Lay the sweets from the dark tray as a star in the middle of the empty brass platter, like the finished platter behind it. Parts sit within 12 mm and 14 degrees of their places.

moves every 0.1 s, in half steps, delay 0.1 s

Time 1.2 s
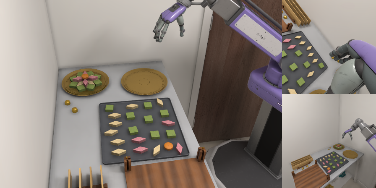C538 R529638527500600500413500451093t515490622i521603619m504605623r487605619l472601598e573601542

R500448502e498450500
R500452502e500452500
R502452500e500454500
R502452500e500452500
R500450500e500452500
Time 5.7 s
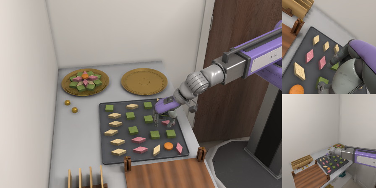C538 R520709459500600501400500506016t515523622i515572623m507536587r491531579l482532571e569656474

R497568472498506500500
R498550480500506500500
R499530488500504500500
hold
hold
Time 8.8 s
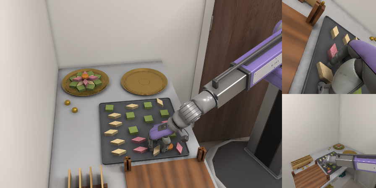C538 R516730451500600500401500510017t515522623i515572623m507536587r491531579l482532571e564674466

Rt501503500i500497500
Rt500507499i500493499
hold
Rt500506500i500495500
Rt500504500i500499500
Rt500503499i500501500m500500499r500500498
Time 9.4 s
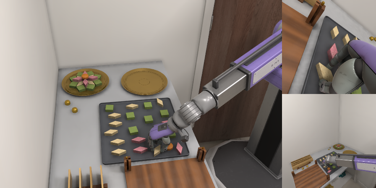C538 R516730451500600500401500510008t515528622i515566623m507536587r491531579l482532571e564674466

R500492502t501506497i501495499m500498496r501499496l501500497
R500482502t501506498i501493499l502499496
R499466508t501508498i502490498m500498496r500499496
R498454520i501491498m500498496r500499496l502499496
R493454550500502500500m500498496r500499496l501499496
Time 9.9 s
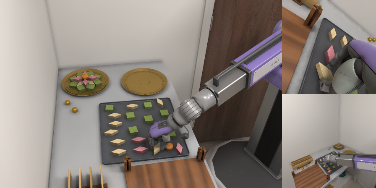C538 R516726452500600500401500510005t515530621i516565623m507534583r492530575l483531567e564671467

R490464581t501509498m500499496r500499496l501499496
R486478605500504500500i501493499m500499496r500499496l501499496
R485488615m500499496r500499496l501500497
R485496619500504500500i501492499m500499496r500499496
R485498619t500507498i501491498m500499496r500499496l500501498
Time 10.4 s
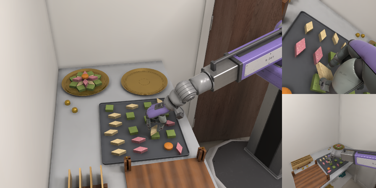C538 R512720477500600500401500513003t515531622i516566623m507532576r492529569l484530560e563665488

R485498617500504500500m500499496r500499496
R483498619
R483498619502504500500m500500497r500500497l500501499
R485498619502504500500
R485498617502504500500
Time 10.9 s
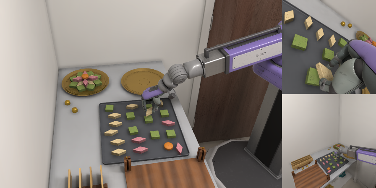C538 R508720506501600500401501515003t515530622i515565622m507532571r492528566l483531557e560664512

R485498617500504502500
R485498617500504502500t501508498m500501499r500501498
R485498619502504500500
R485498619502504500500
R485500617502504500500
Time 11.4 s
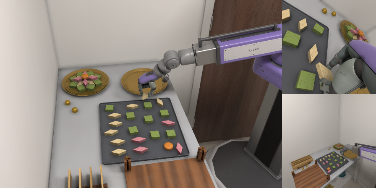C538 R504719535500600500402500518004t515530622i515565622m507533570r492529564l483531557e557664535

R485502617500504500500
R483504615502504500500
R486510605
R487514591502504500500
R492514568
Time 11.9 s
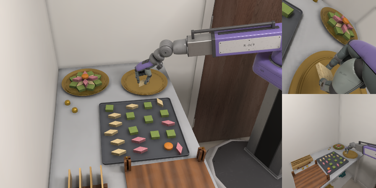C538 R500722562500600500402500521004t515530622i515565622m507533570r492529564l483531557e552666556

R493512550
R498506526
hold
hold
hold
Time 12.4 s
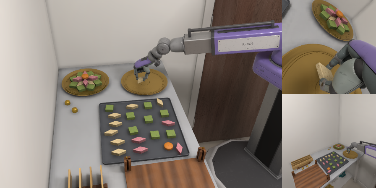C538 R499723569500600500402500522004t515530622i515565622m507533570r492529564l483531557e551668561

hold
hold
R502500498
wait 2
R502498498
hold
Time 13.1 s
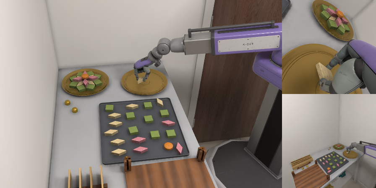C538 R500723569500600500402500522004t515530622i515565622m507533570r492529564l483531557e551668561

hold
R498504500
R494510497500502500500
R496520498
R498526498
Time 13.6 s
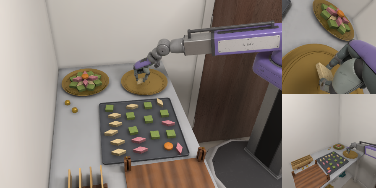C538 R499725568500600500403500523004t515530622i515565622m507533570r492529564l483531557e551669561

R500524500
R500518500
R502510500
hold
hold
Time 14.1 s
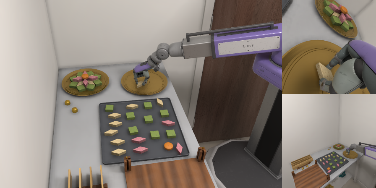C538 R499730568500600500403500523004t515530622i515565622m507533570r492529564l483531557e550673561

hold
R500498500498500502500t500504499i500496500
Rt500501500i500501500r500500499
Rt500499500r499500500
Rt500499500r499500500
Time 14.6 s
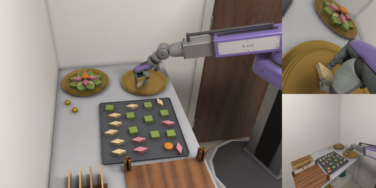C538 R499730568500600499403500523005t515529622i515567623m507533570r492529564l483531557e551673561

Rt500499500i500500499r500500499
R502498500t500499500i500501500r501500500
R502488500t500496500i500504500
R500474498i500504500
R495460486502504500500i500503500m500500503r499500502l500500502
R491454467502508500500t501497500i500502500m500500506r499501505l500499505
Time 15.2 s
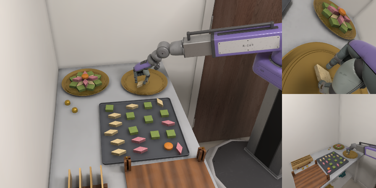C538 R498726567500600500403500523012t515525622i515570623m507533571r493529565l483531557e551670560

R482460438500512500500m500502511r499501505l499500509
R474474413500516500500t500499500m500502507l500500506
R469486397500520500500m500501504r499501503
R468494391500522500500i500501500m499501503r499501503l500501502
R466498388500524500500r500501503l500501502
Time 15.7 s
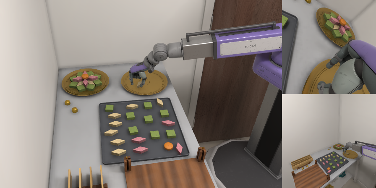C538 R493720549500600500407500535015t515523622i515571623m507534580r492530572l482531564e546665545

R464498388500524500500m500501503r500501503l500501502
R464498390498524500500m500501503r500501503l500501502
R466498390498522500500m500501503l500501502
R466498388500522500500m500501503r500500502l500501504
R466498390500522500500
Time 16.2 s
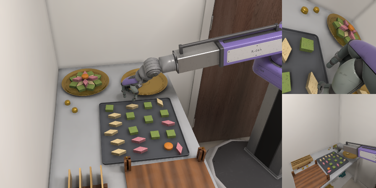C538 R484720519500600500417500555016t515523622i515572623m506536585r492531577l482532568e533665511

R466498388500522500500r500500501
R466498390498522500500m500500501
R466500390500522500500
R466502390500522502500
R471504401500520502500
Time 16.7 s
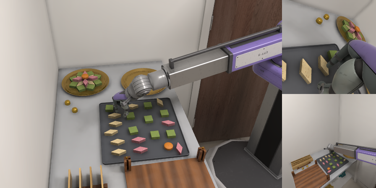C538 R475720491500600501429499570016t515523622i515572623m506536587r492532578l482533570e521666483

R474504411498518500500
R480504434498514500500
R486504455500510500500
R494502475
hold
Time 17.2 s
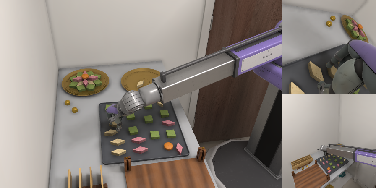C538 R470721475500600501437499578016t515523622i515572623m506536587r492532578l482533570e513668466

R502498502498500500500
hold
hold
R485512507
R475526512
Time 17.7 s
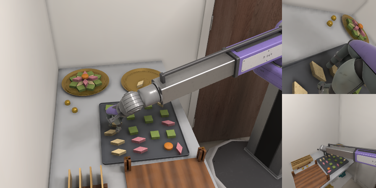C538 R469722475500600500437500578016t515523622i515572623m506536587r492532578l482533570e512668467

R477534512
R491530505500498500500
R500524502
R502518500
hold
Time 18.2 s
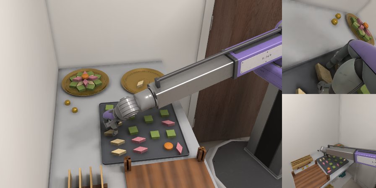C538 R466730477500600500437500577016t515523622i515572623m506536587r492532578l482533570e509675468

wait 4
R502498502
R502498504
hold
hold
hold
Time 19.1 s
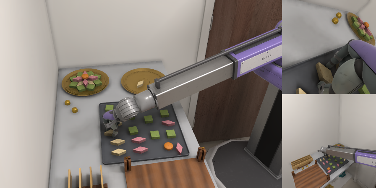C538 R466730477500600500437500577016t515523622i515572623m506536587r492532578l482533570e509675468

Rt500504500i499496500
Rt500508500i500492500
Rt500506500i500494500
Rt500505500i501494500
Rt500502499i500498500
Rt501506498i501493499m500499498r500499498l501499499
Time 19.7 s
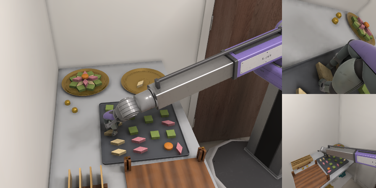C538 R466730477500600500437500577007t515529623i515566623m506536587r492532578l482533570e509675468

R502490500t501510497i501491499m500498496r500499496l501499496
R502480502t501509497m500498496l502499496
R505464509500498500500t501511497i501491498m500498496r500499496l502499496
R508454519500492500500m500498496r500499496l502500496
R518454542500482500500t501510497m500498496r500499496l501499496
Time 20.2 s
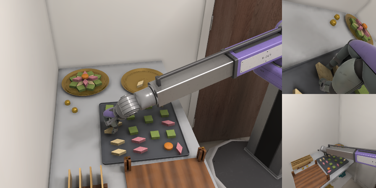C538 R467724478500600500435500576004t515530622i515565622m507533581r492530574l483531564e511670470

R528466565500472500500m500499496r500499496l501499496
R538480584500464500500m500499496r500499496l500499496
R540488586500460500500m500499496r500499496
R542494590500458500500m500499496r500499496
R540496590498460500500m500499496r500499496l500501498
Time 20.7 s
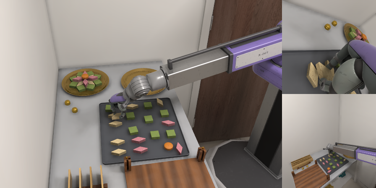C538 R475720497500600500415500553003t515530622i515565622m507532576r492528568l483530559e524665493

R542498592498460502500
R542498590500460502500m500500497r500500497
R542498588500460500500
R542498590500458500500
R542498590500458500500m500501498r500501498
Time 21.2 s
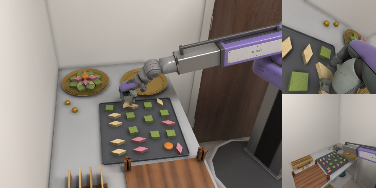C538 R484720517500600500403500525003t515530622i515565622m507532572r492528565l483531557e535665515

R542498590500458500500
R540498588500460500500
R540498590500458500500
R540500590500458500500
R542500590500458500500
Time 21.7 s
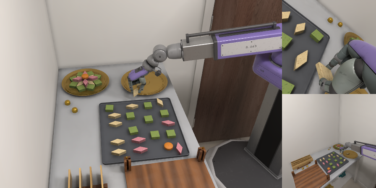C538 R495719541500600499401500486003t515530622i515565622m507533570r492529565l483531557e547665547

R542504590502458500500
R540506588502460500500
R537510582500462498500
R532512569500466498500
R525514555500474500500
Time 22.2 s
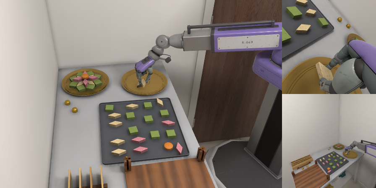C538 R504722562500600499411500455003t515530622i515565622m507533570r492529565l483531557e551667571

R519510538500482500500
R510506521500490500500
hold
hold
hold
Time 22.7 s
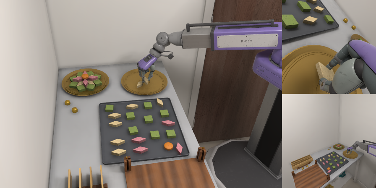C538 R506723567500600499415499447003t515530622i515565622m507533570r492529565l483531557e552668577

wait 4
R502504498
R502512498
R502520500
R500526500
R500524500
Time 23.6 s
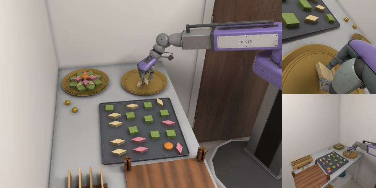C538 R507726567500600499415499447003t515530622i515565622m507533570r492529565l483531557e552670577

R500518500
R502510500
hold
hold
hold
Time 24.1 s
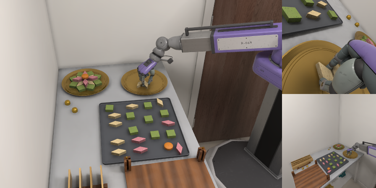C538 R507730567500600499415499447003t515530622i515565622m507533570r492529565l483531557e551674577

Rt500504499i501495499
R500498500500500498500t500501500i500501500r500501500
Rt500499500r500500501
Rr500499500
Rt500499500i500501500r500500499
R502496500t500499500r500500499
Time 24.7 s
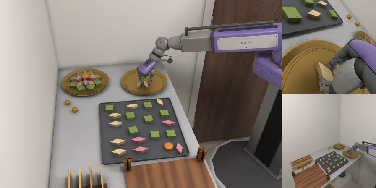C538 R506730567501600500415500447006t515528622i515567623m507533570r492529565l483531557e551673577

R502486500t500496500i500504500
R502474498i500503500
R507462487500496502500t500496500m500500503r500500503l500500502
R515456471500492502500m500502506r499500503l500499505
R529460444500486500500t500498500i499501500m500502508r499502509l499501507
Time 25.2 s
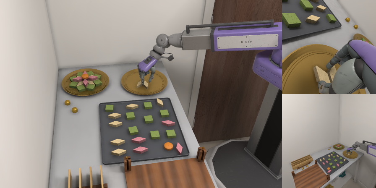C538 R508723564500600500416499445012t515524622i515570623m507533573r492529567l483531559e552668575

R541474422500482500500m500500509l500500507
R549486406500476500500i500501500m499502509r499501506l500502509
R549496404500476500500i500501500m499502507r500501505
R547502408500476500500r500501503
R542506420500480500500m500501503
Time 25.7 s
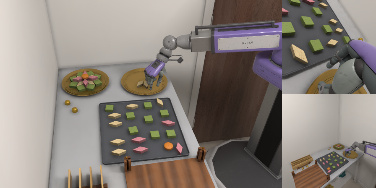C538 R519720543500600501428500431016t515523622i515572623m506535585r492531578l482532569e561665559

R534506439498484500500m500501502l500500502
R524506456498488498500
R512504477
hold
hold
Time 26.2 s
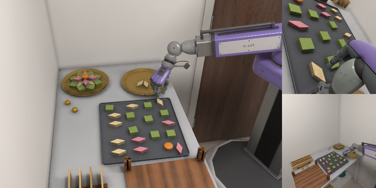C538 R524721533500600500434500425016t515523622i515572623m506536586r492532578l482532571e564666553

hold
R499512486
R496526474
R498534478
R499532492
R500526500
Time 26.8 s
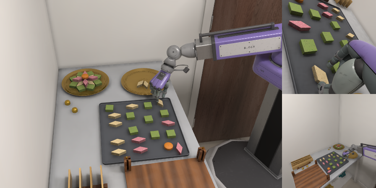C538 R523727529501600500434500425016t515523622i515572623m506536586r492532578l482532571e563671550

R500518500
R502510500
hold
hold
hold
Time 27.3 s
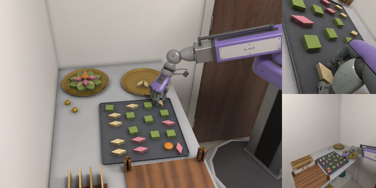C538 R523730529500600500434500425016t515523622i515572623m506536586r492532578l482532571e563673550

Rt500504500
Rt500507500i500496500
Rt500510500i500493500
Rt500504500i501491500
Rt500504500i500497500
R500498500t500503499
R500492500t501509497i500495499m500499497r500499496l501500497
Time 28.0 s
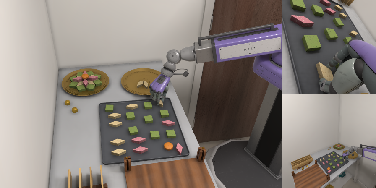C538 R523730529500600500434500425007t515529623i515567623m506536586r492532578l482532571e563673550

R500484502t501510497i501493499m500498496l502499496
R499470506500498500500t501510497i501490498m500498496r500499496
R499458514500494500500m500498496r500499496l502499496
R490456539500486502500m501498496r500499496l501499496
R484464567500478500500m501499496r500499496l501499496
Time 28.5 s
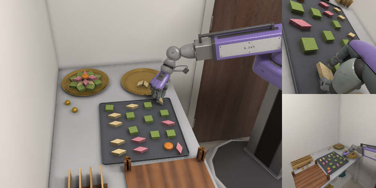C538 R523724531500600500436500423003t515532622i515566623m506534581r492530574l483531565e561667553

R478478590500472500500m500499496r500499496l501499496
R475488600500468500500m500499496r500499496l501500497
R474498604500464500500m500499496r500499496
R474504604500464500500m500499496r500499496l500501498
R477510592500468500500m500499496r500499496
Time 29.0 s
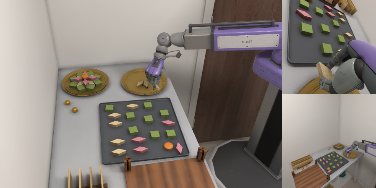C538 R517720554500600500459500409003t515532622i515566623m507533576r492529569l484530560e548666576

R480514581500474498500
R484514561502480498500m500500497r500500497l500501499
R490512543502486500500
R494506522502492500500
Rm500500498r500501498
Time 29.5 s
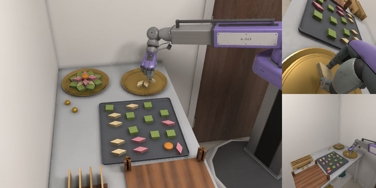C538 R513723570500600500476500403002t515532622i515566623m507532571r492528565l483531557e539668589

hold
R502498500
R502498500
R502500500
R502506500
R502516502
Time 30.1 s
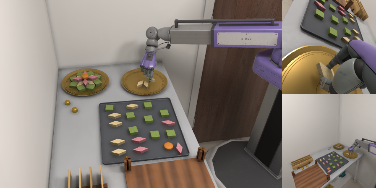C538 R513723571500600500477500403002t515532622i515566623m507532570r492529564l483531557e539669589

R502524502
R502526500
R502522498
R502514498
hold
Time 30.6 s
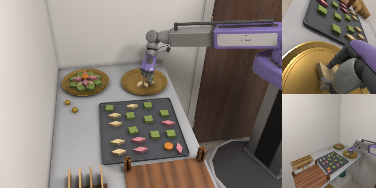C538 R513729571500600500477500403002t515532622i515566623m507532570r492529564l483531557e539674590

R500500500
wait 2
Rt501507498i501493499
Rt500502500i500498500
Rt500499500i500501500r500500501
Rr500500501
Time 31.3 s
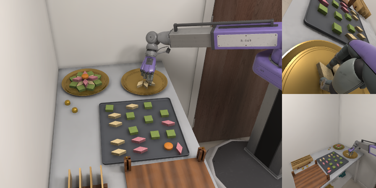C538 R513730571500600500477500403003t515531622i515567623m507532570r492529564l483531557e539674590

Rt500499500r500500499
R502496500t500499500i500501500r500500499
R502486500t500497500i500503500
R500474498t500496500i500504500
R496460484t500496500m500500503r500500502l500500502
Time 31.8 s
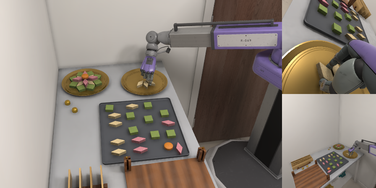C538 R513728571500600500477500403008t515528622i515570623m507532570r493529565l483531557e539672590

R487456465t500496500i500502500m500499507r499500503l499501504
R476462435m500502508r499501509l500500506
R468476413m500501506l500501509
R461486396m499504510r499501506l500500506
R458492390r500501503l500501504
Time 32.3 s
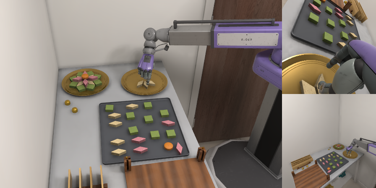C538 R509720560500600501477501403014t514524622i515572623m507533577r492530572l482531563e535666580

R458496388r500501503l500501502
R458498388498502502500m500501503l500501502
R458498388r500501502l500500504
R458500388l500500503
R458500388
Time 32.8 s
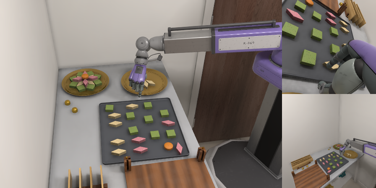C538 R497720530500600500476500403015t515524622i515572623m506536586r492531578l482532569e524665552

R458498388
R458498388
R458498388
R458500390
R458500390
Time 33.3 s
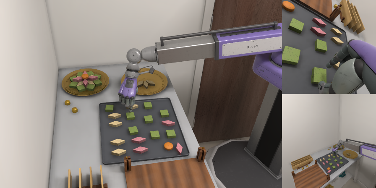C538 R487720504500600500476500403015t515524622i515572623m506536586r492532578l482532570e515666533

R458500390500502500500
R460500392
R463502400
R466504410
R476504433
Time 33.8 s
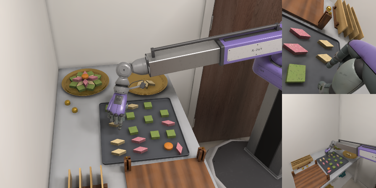C538 R476720475501600501475501403015t515524622i515572623m506536586r492532578l482532570e503667505

R482504452
R492500477
R499498492
hold
hold
